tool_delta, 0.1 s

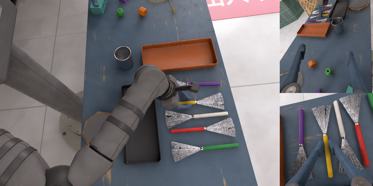R 107 667 219, 51 86 2, 4 0 -100, 13. L -187 520 649, 48 56 -68, -86 44 -25, 124. Camera 1484, -10 93 37, 99 11 0

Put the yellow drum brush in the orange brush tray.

R505499492500500500488 L500500500
